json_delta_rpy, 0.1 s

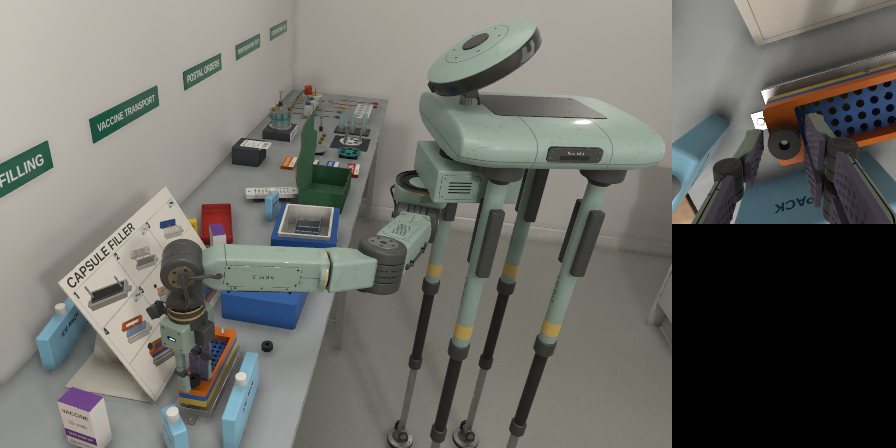R 736 397 90, 0 0 -100, -52 -85 0, 33. Base. Camera 585 1128 820, -12 -87 -48, -99 10 6

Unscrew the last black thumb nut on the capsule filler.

{"arm": {"rotation": {"roll": 0.0, "pitch": 0.0, "yaw": -12.9}}}
